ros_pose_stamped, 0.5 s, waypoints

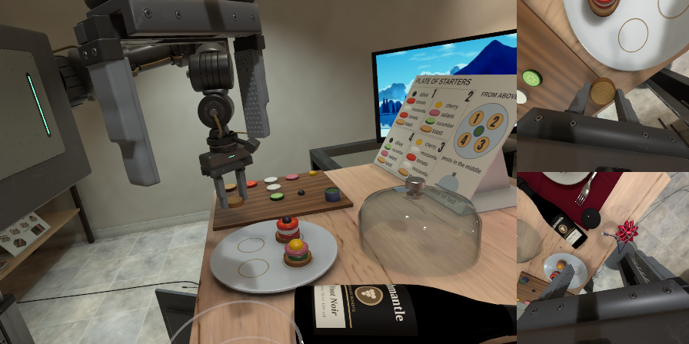R 431 -213 305, 0 0 -100, -64 -77 0, 110. L 397 237 78, 0 0 -100, -81 -59 0, 44. Base. Camera 464 -451 349, 0 95 -30, 99 -5 -15
right_pose: {position: {x: 0.4309, y: -0.2125, z: 0.3047}, orientation: {x: -0.940, y: 0.342, z: 0.000, w: 0.001}}
right_gripper: {position: 0.1100}
left_pose: {position: {x: 0.3974, y: 0.2370, z: 0.0782}, orientation: {x: -0.891, y: 0.454, z: 0.002, w: 0.001}}
left_gripper: {position: 0.0439}
base: {forward: 0.0000, left: 0.0000, turn_left: 0.000}

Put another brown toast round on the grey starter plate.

right_pose: {position: {x: 0.4309, y: -0.2127, z: 0.3051}, orientation: {x: -0.940, y: 0.342, z: 0.001, w: 0.001}}
left_pose: {position: {x: 0.4279, y: 0.0546, z: 0.0762}, orientation: {x: -0.891, y: 0.454, z: 0.001, w: 0.000}}
left_gripper: {position: 0.0422}
base: {forward: 0.0001, left: 0.0000, turn_left: 0.000}
